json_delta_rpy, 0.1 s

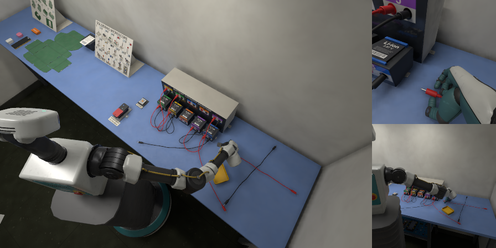R 334 -657 -4, 20 35 -91, 87 -50 0, 11, tips 18 29 106, 17 65 107, 6 43 74, -10 40 66, -22 39 59. Base. Camera -184 -502 1207, 48 9 -87, 13 -99 -3

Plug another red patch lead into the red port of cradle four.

{"arm": {"grip": 0.04, "thumb": {"thumb_x": 0.0, "thumb_y": 2.5, "thumb_z": 0.0}, "index": {"index_x": 0.6, "index_y": -2.4, "index_z": 0.0}}}
